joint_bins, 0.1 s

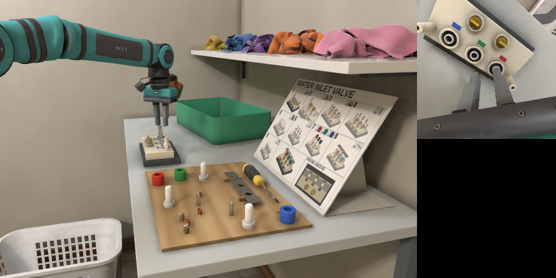R joints -24 22 76 0 82 -5, 806 331 114, 0 0 -100, -49 87 0, 21. Camera 323 -680 376, 54 80 -28, 83 -56 -1

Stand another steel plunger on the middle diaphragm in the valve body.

134 122 136 128 125 132 50
